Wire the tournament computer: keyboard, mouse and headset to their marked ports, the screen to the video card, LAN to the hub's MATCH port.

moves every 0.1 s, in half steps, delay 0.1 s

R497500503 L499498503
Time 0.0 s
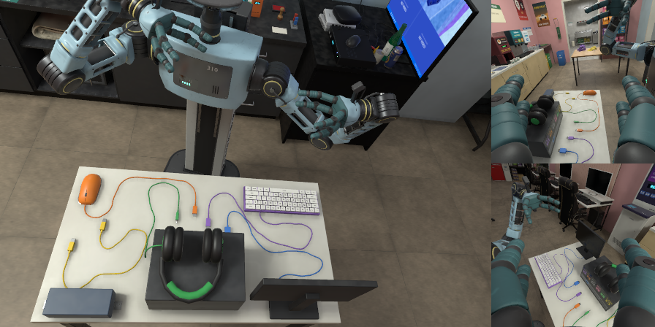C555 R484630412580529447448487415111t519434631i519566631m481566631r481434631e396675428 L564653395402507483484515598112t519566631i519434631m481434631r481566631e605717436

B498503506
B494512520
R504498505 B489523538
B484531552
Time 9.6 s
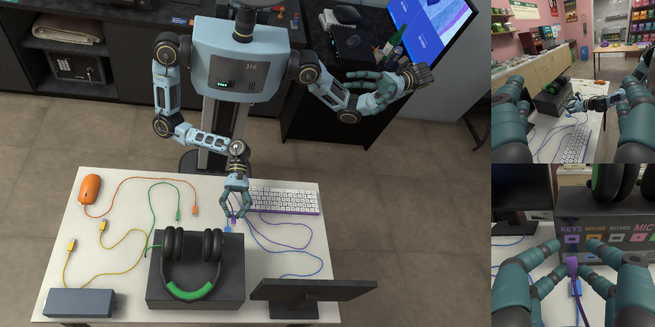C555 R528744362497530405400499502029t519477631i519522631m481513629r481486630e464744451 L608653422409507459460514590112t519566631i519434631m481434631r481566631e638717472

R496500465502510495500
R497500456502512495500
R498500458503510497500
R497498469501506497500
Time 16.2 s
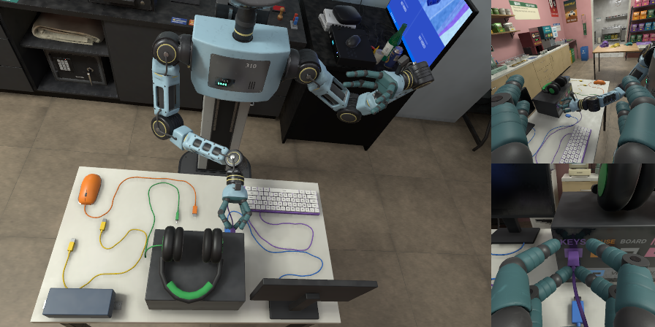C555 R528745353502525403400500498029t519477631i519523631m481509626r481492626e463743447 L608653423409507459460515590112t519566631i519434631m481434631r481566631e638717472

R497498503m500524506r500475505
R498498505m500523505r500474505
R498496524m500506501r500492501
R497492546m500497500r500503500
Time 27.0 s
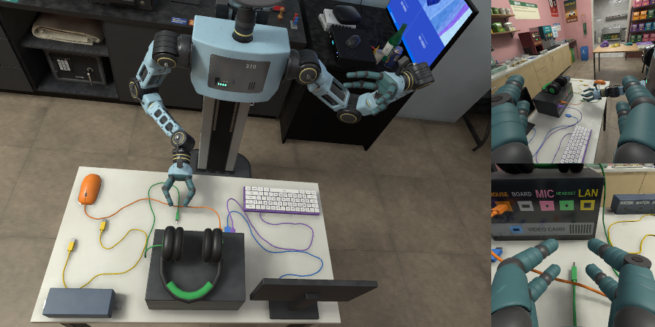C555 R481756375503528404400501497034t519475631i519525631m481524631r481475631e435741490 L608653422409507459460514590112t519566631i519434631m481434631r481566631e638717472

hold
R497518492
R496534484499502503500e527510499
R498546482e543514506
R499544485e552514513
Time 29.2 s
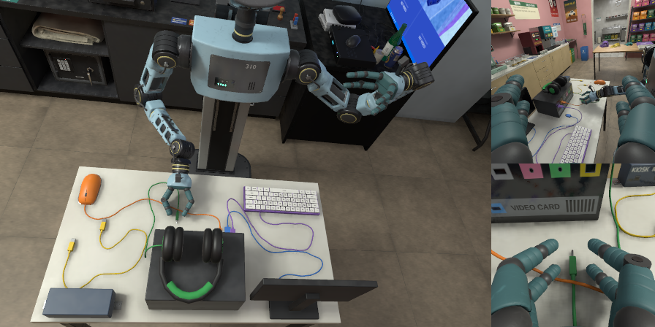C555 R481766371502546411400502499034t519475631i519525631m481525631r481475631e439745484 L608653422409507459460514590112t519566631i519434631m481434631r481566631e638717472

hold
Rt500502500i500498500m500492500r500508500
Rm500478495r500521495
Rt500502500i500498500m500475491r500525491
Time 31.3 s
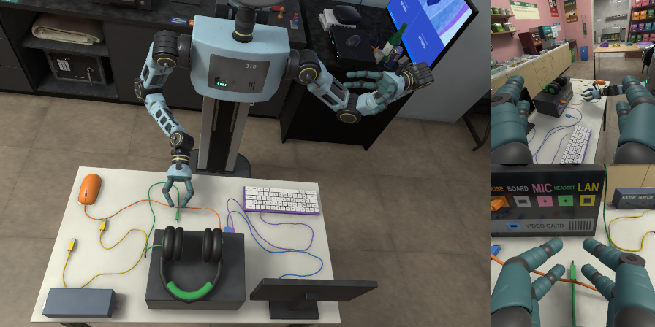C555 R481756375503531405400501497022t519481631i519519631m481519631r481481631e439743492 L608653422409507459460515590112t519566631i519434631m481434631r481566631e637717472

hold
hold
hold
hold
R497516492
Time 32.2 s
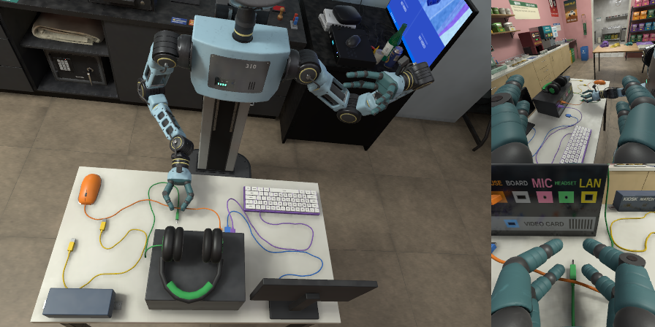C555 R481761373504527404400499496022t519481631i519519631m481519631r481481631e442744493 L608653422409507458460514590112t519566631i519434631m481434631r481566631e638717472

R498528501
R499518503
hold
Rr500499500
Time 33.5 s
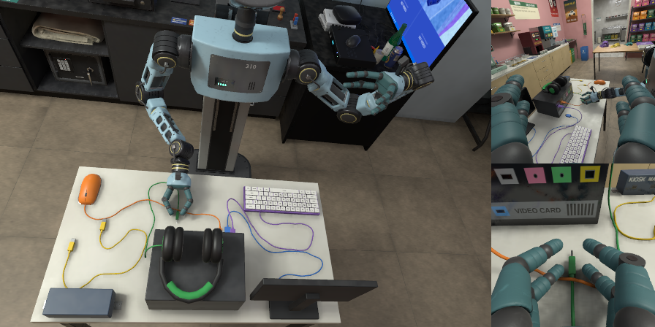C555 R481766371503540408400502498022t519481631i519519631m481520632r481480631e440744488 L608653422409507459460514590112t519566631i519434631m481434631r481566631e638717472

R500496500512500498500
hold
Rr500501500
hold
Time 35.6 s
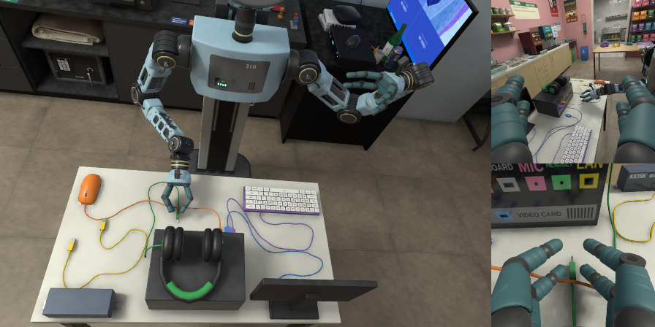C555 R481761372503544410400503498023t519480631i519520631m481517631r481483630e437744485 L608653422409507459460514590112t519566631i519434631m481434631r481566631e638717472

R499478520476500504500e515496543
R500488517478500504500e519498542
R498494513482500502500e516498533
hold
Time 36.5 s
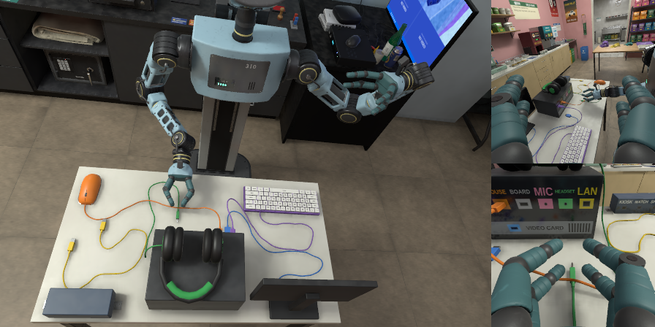C555 R481756375502528404400500498022t519481631i519519631m481519631r481482631e440743493 L608653422409507459460514590112t519566631i519434631m481434631r481566631e638717472

R498536488499494498500
R500546487
R499544492500496500500
R499536496500498500500
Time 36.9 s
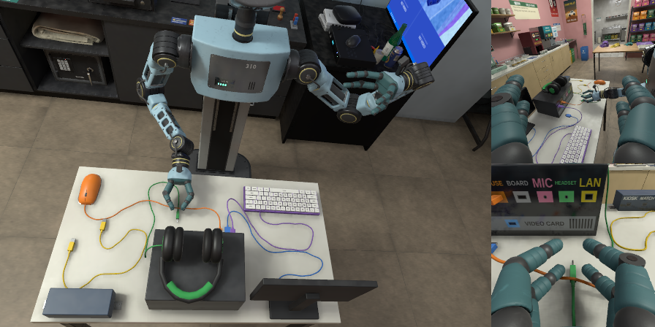C555 R481761374504528404400500496022t519481631i519519631m481519631r481482631e441743493 L608653422409507458460514590112t519566631i519434631m481434631r481566631e638717472

R498528501
R498518501
hold
Rr500499501
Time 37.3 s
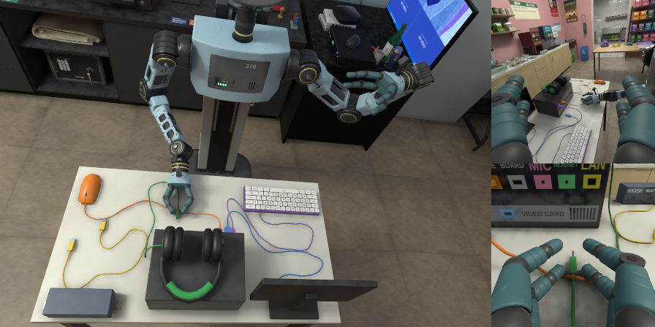C555 R481766373505527404400500495022t519481631i519519631m481519631r481482630e443744493 L608653422409507459460515590112t519566631i519434631m481434631r481566631e638717472

hold
Rr500498501
hold
R498502501
R498500501r500497501
hold
R498500501
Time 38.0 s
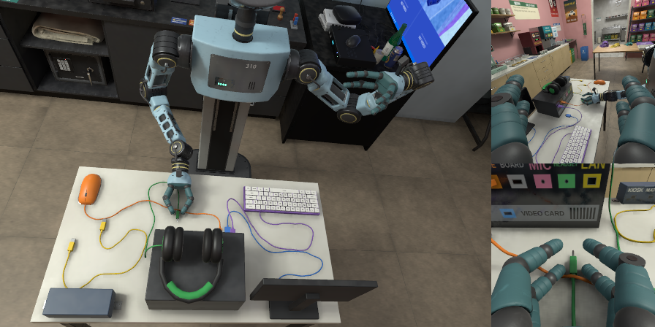C555 R481766373505528404400500495022t519481631i519519631m481519631r481482631e443744493 L608653422409507459460515590112t519566631i519434631m481434631r481566631e638717472

hold
hold
Rt500497500i500503500m500482496r500517496
Rm500475489r500525489
Ri500503500m500476489
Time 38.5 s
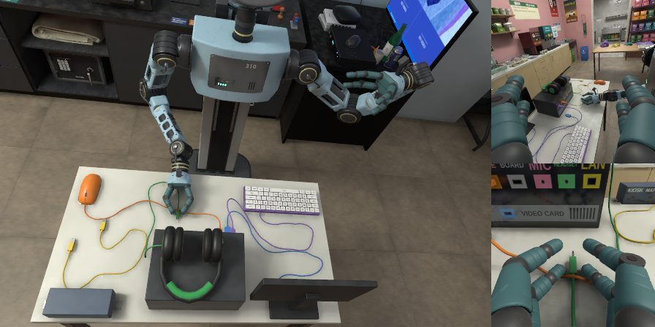C555 R481766373505528404400500495023t519480631i519520631m481516631r481482631e443744493 L608653422409507459460515590112t519566631i519434631m481434631r481566631e638717472

Rm500477487r500524487
Rm500477486
Rr500523487
hold
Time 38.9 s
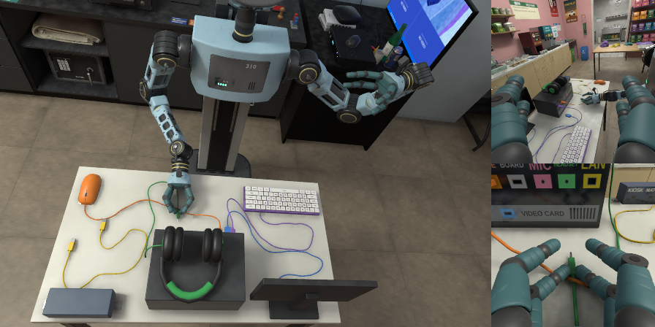C555 R481766373505528404400500495028t519478631i519522631m481509629r481489630e443744493 L608653422409507459460515590112t519566631i519434631m481434631r481566631e638717472

hold
Rm500478487
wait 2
R498482501
R499464498
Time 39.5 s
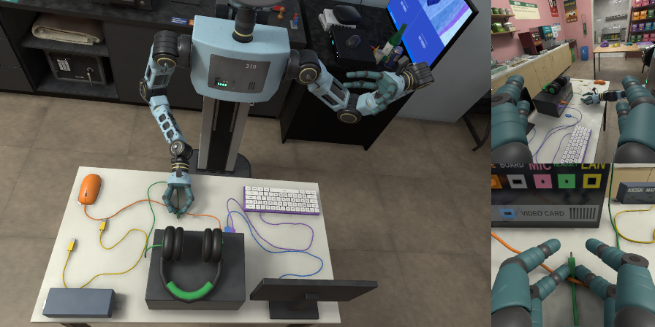C555 R481766373505528404400500495029t519478631i519523631m481509629r481489630e443744493 L608653422409507459460515590112t519566631i519434631m481434631r481566631e638717472

R503442490
R506430481
R511422466498502501500
R514426457498504501500
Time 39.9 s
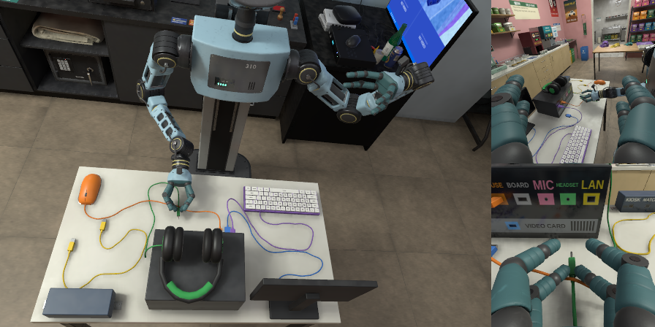C555 R482758371505528404400500495029t519478631i519523631m481509629r481489630e441744490 L608653422409507459460515590112t519566631i519434631m481434631r481566631e638717472

R515438459e512512438
R511454466499502498500e510508450
R507472483e504504471
Re502500487
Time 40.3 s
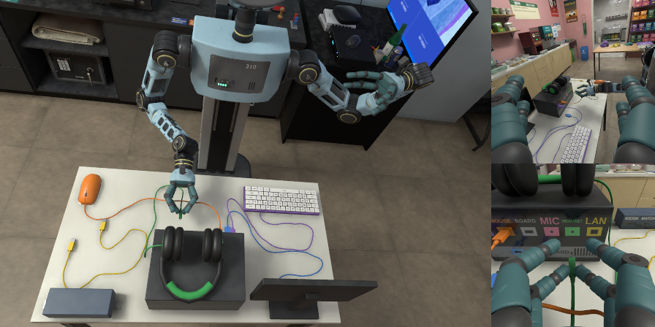C555 R485746364503527404400500497029t519478631i519523631m481509629r481489630e442746480 L608653422409507458460514590112t519566631i519434631m481434631r481566631e638717472

hold
hold
hold
hold
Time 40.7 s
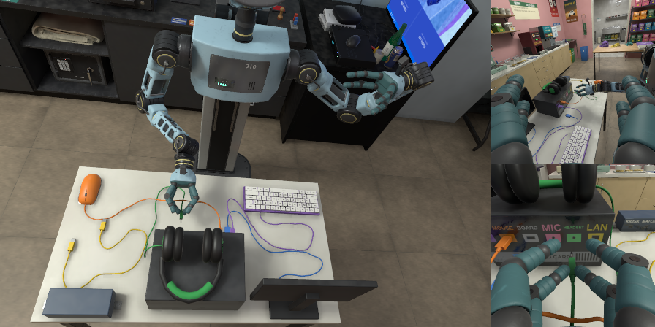C555 R485745363503527404400500497029t519478631i519523631m481509629r481489630e442746478 L608653422409507459460515590112t519566631i519434631m481434631r481566631e638717472

hold
R496500501
hold
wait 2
R499500503500502500500
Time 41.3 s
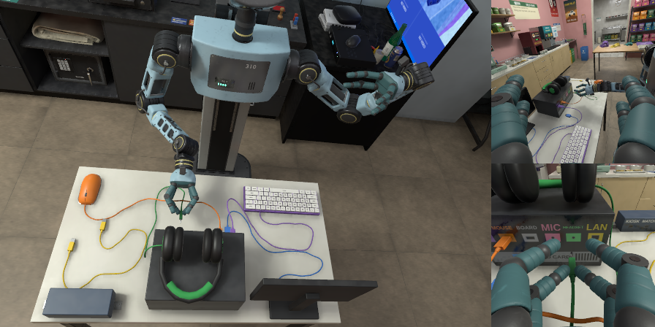C555 R485745363503527404400500497029t519478631i519523631m481509628r481489630e442746478 L608653422409507459460514590112t519566631i519434631m481434631r481566631e638717472

hold
hold
R497498503t500482500i500519500m500482489r500519489
Rt500466500i500528501
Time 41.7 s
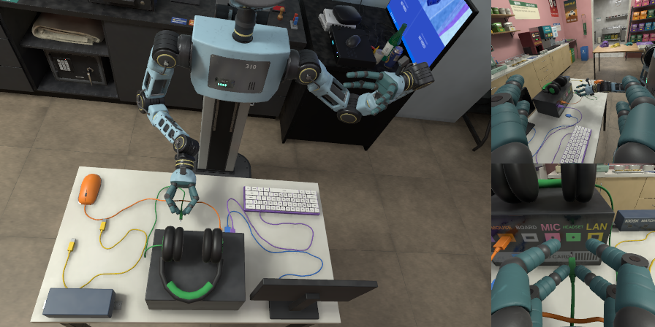C555 R485745363502527404400500498030t519477631i519523631m481509628r481489630e443746478 L608653422409507459460514590112t519566631i519434631m481434631r481566631e638717472

Rt500464499i500527500
Rt500468495i500526496
Rt500474493i500525494
Rt500481493i500521494
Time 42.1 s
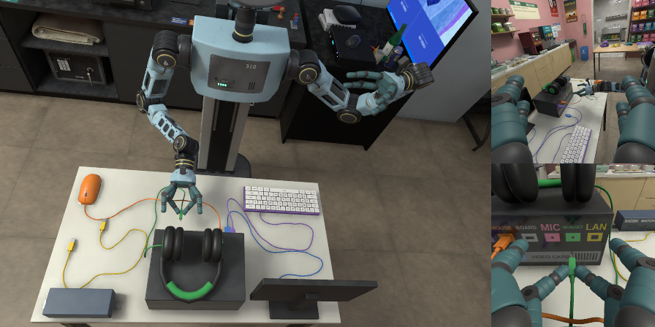C555 R485745363502527404400500498103t519435630i519555631m481509628r481488629e443746478 L608653422409507459460514590112t519566631i519434631m481434631r481566631e638717472

Ri500515496
Rt500496498i500511496
Ri500509497
Ri500509496r500520489
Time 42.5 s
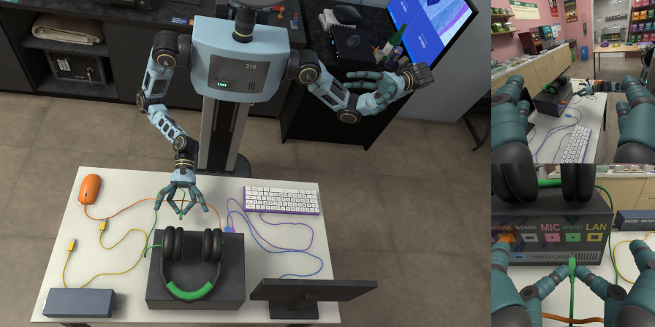C555 R485745363502527404400500498111t519420624i519574625m481509628r481488629e443746478 L608653422409507459460514590112t519566631i519434631m481434631r481566631e638717472

hold
hold
R498498482504500501500
R499498462509502501500
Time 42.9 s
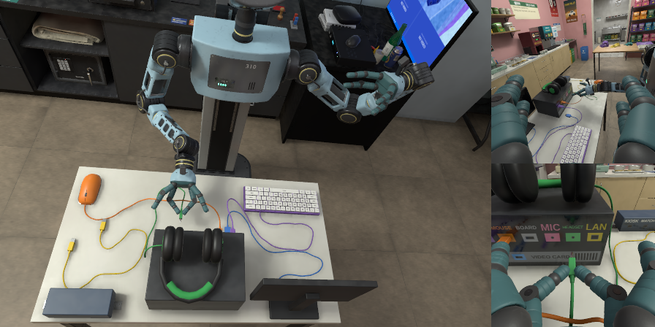C555 R485745363502527404400500498111t519420624i519581622m481509628r481488629e443746478 L608653422409507459460514590112t519566631i519434631m481434631r481566631e638717472

R499498449511502500500
R498498452508502499500
R498498465
R498498477502500499500e501496472
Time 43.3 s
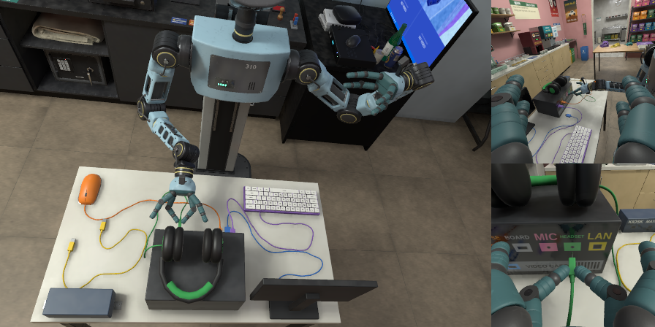C555 R485745354501533406400500499111t519420624i519581622m481509628r481488629e445747470 L608653422409507458460514590112t519566631i519434631m481434631r481566631e638717472

R499498485
R497498486
R497500486
R497500486
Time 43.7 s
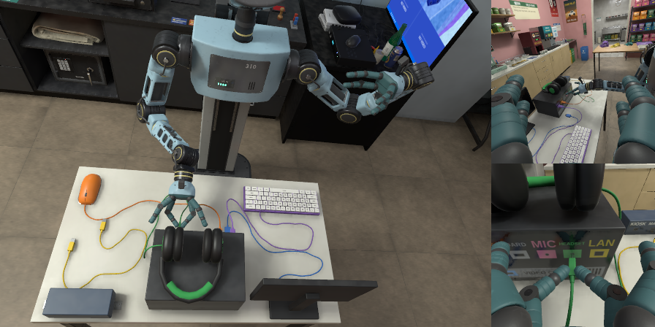C555 R485745351501533406400500499111t519420624i519581622m481508628r481488629e445746466 L608653422409507458460515590112t519566631i519434631m481434631r481566631e637717472

hold
hold
hold
hold
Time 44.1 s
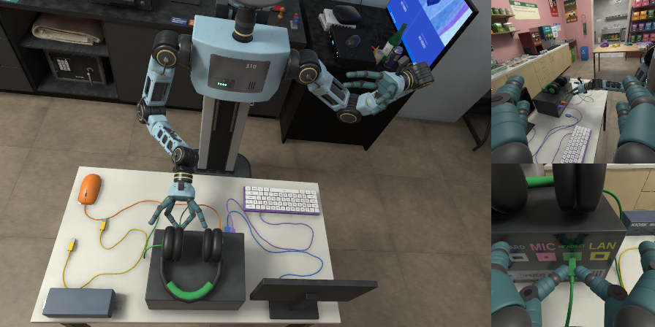C555 R485745350501534406400500499111t519420624i519581622m481508627r481488629e445746464 L608653422409507459460515590112t519566631i519434631m481434631r481566631e637717472

R497500492
R499502490497500499500
R498502488
R499502485496500499500
R498502482
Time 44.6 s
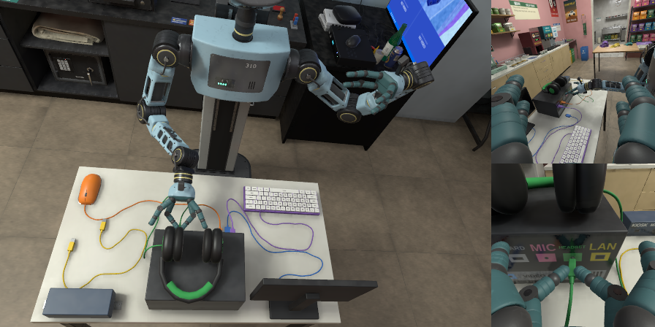C555 R485745349501533406400501499111t519420624i519581622m481508627r481488629e446746464 L608653423409507459460515590112t519566631i519434631m481434631r481566631e637717472

R498504482496500499500
hold
R497502492
hold
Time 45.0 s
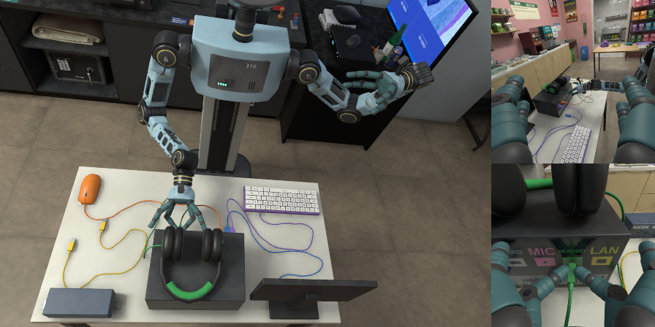C555 R485745347501532405400501499111t519420624i519581622m481508627r481488629e446746463 L608653422409507458460515590112t519566631i519434631m481434631r481566631e637717472

R498500494
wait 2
R497500499
R499500503
R499500503
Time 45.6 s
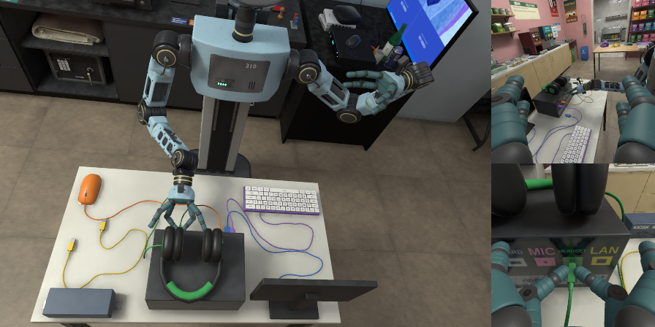C555 R485745347501532405400501499111t519420624i519581622m481508627r481488629e446746463 L608653422409507459460515590112t519566631i519434631m481434631r481566631e637717472

hold
hold
Ri500506497m500501499r500502498
Rm500514500r500486499
Ri500506497m500512499r500488498
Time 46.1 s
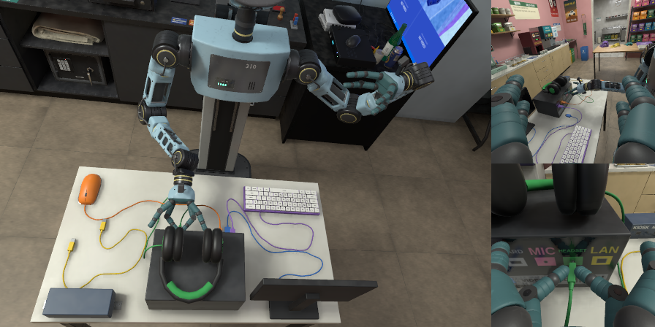C555 R485745347501531405400501499111t519420624i519584621m481510627r481487628e446746464 L608653422409507459460514590112t519566631i519434631m481434631r481566631e637717472

Rm500514499r500487498
Rm500506502r500498501
Rm500500504r500504503
Rm500496504r500506504
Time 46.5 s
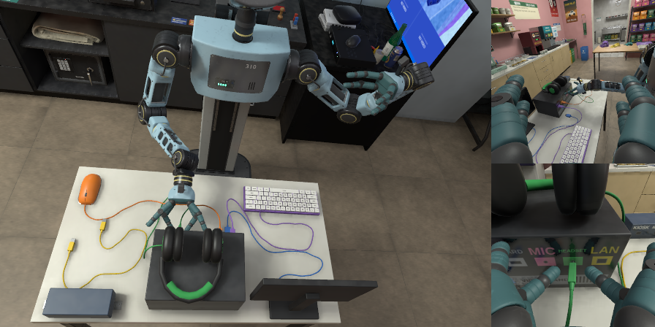C555 R485745347501531405400501499111t519420624i519588618m481523627r481476628e447746464 L608653422409507459460514590112t519566631i519434631m481434631r481566631e637717472

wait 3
Rm500499501r500501500
hold
hold
R498500511498500501500
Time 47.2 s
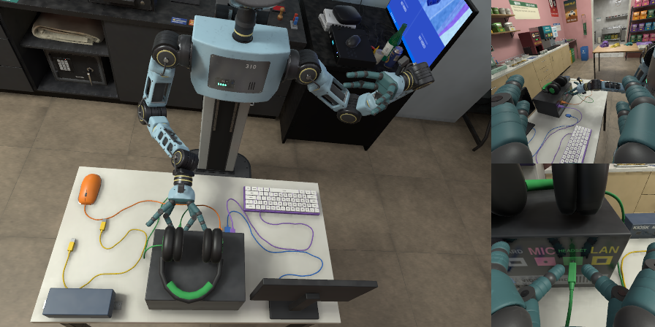C555 R485745347501531405400501499111t519420624i519588618m481518631r481481631e446746464 L608653422409507459460514590112t519566631i519434631m481434631r481566631e637717472

R497500522496500501500
R498502530494500502500
R498500530494500500500e491502529
R499502520
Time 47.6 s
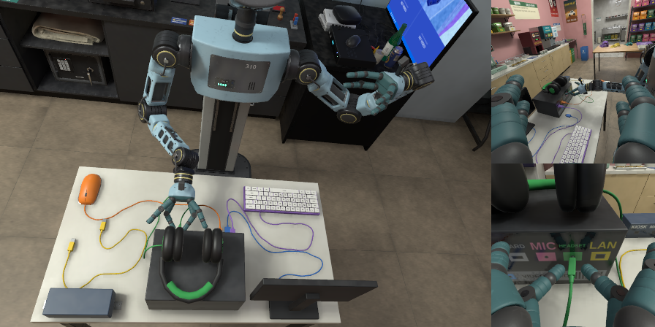C555 R485745350501530405400500499111t519420624i519588618m481518631r481481631e446746467 L608653422409507459460514590112t519566631i519434631m481434631r481566631e637717472

hold
R499500503498500501500
hold
hold
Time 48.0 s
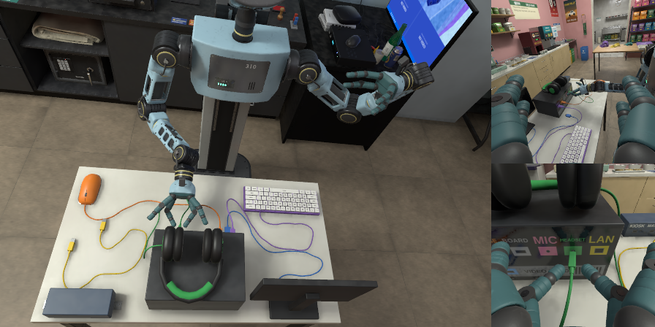C555 R485746353501528404400500499111t519420624i519588618m481518631r481481631e445747469 L608653422409507459460514590112t519566631i519434631m481434631r481566631e638717472

Rt500510506i500496503m500493500r500508500
Rt500522507i500485509m500475489r500525489
Rt500530508i500485509m500475489r500524489
Rt500540505i500483509m500477487r500507498
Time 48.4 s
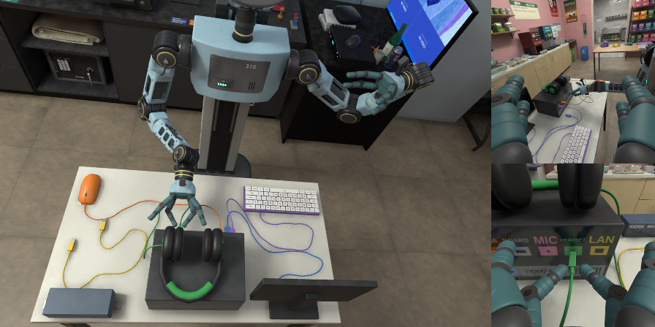C555 R485746353501527404400500499111t519430629i519584622m481511630r481489630e445747469 L608653422409507459460515590112t519566631i519434631m481434631r481566631e638717472

Rt500537500i500472511m500477486r500516491
Ri500472509r500521487
R498500501i500473506m500482488r500524485
Ri500481502m500484490r500522486
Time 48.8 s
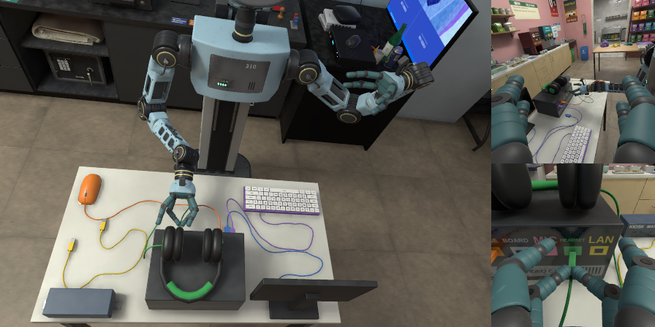C555 R485745353501527404400500499067t519474632i519557634m481504627r481491629e445747470 L608653422409507459460515590112t519566631i519434631m481434631r481566631e637717472

Ri500485500r500520487
Ri500488499r500520488
Ri500489498
hold
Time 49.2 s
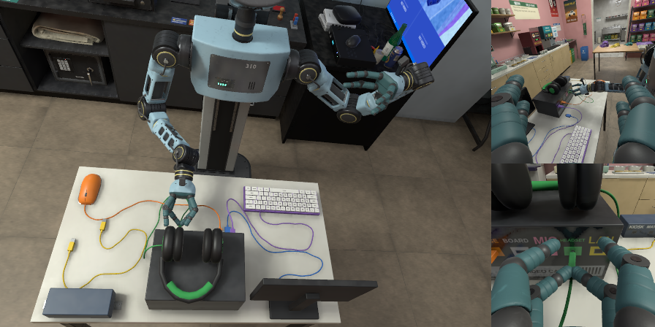C555 R485745353501527404400500499043t519477632i519536636m481503627r481493628e445747469 L608653422409507459460515590112t519566631i519434631m481434631r481566631e637717472

hold
Rt500499500i500493497m500505501r500499500
Rt500498500i500495497m500527505r500477504
Rm500531504r500473504
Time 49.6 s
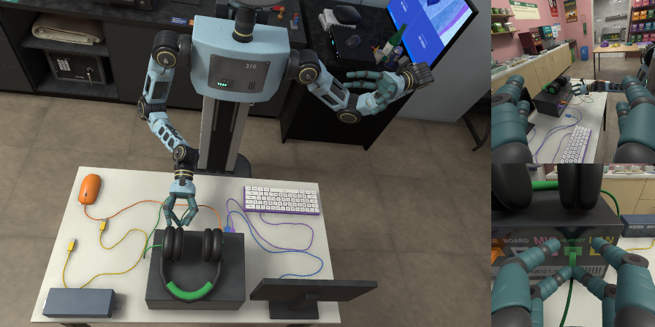C555 R485745353501527404400500499035t519477632i519528634m481504627r481493627e445747469 L608653422409507459460515590112t519566631i519434631m481434631r481566631e637717472

Rm500525503r500475503
Ri500500499m500506500r500494500
Rm500496500r500503500
Rm500494500r500506500
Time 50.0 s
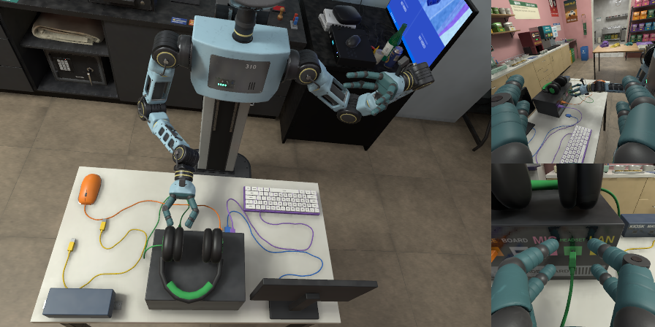C555 R485746352501527404400500499033t519475632i519525631m481531631r481468631e445747469 L608653422409507459460514590112t519566631i519434631m481434631r481566631e638717472

R498500501r500505500
R498502501
R498502501m500499500
R498504501502498499500m500499500
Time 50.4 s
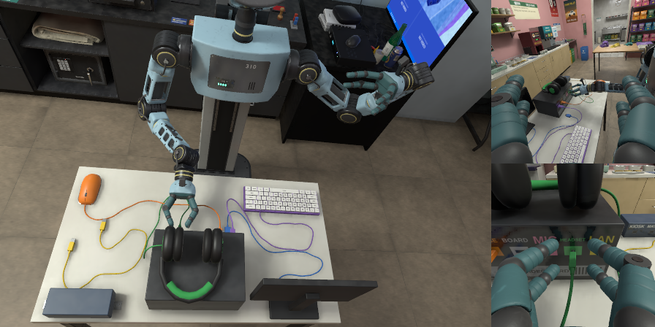C555 R485746352501527404400500499033t519475632i519525631m481526631r481475631e445747469 L608653422409507459460514590112t519566631i519434631m481434631r481566631e638717472

hold
hold
hold
R500498500
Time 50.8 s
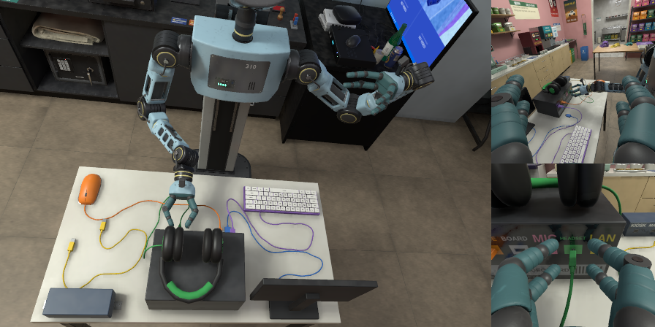C555 R485746352502528404400500498033t519475632i519525631m481525631r481475631e445746469 L608653422409507459460514590112t519566631i519434631m481434631r481566631e638717472

R500496500
hold
hold
hold
Rt500502500i500498500m500492500r500508500
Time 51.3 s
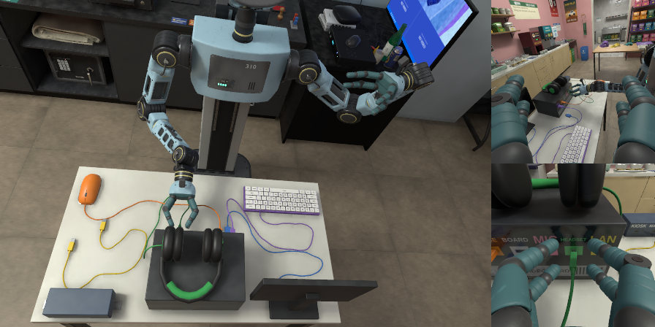C555 R485746352502528404400500498033t519475632i519525631m481525631r481475631e445746469 L608653422409507459460514590112t519566631i519434631m481434631r481566631e637717472

Rm500479495r500522495
Ri500498500m500475490r500525490
Rm500476489r500524489
Rm500477486r500523486
